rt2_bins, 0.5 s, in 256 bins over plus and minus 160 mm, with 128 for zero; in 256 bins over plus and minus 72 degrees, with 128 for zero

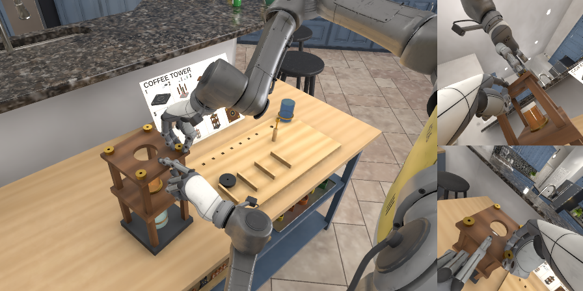R 593 18 320, -1 1 -100, 100 4 -1, 13, tips 16 36 133, 25 66 134, 5 64 134, -11 44 66. L 568 89 251, 87 6 -49, -49 -4 -87, 0, tips 27 -85 102, 31 -119 131, 5 -44 70, -11 -40 63. Base. Camera 186 463 836, 42 -64 -65, -83 -56 2

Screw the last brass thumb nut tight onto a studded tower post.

0 128 131 127 128 128 43 219 125 99 141 130 143 133 128 142 134 128 128 129 128 129 128 128 128 128 255 128 128 128 128 128 128 128 128 128 128 128 128 128 128 128
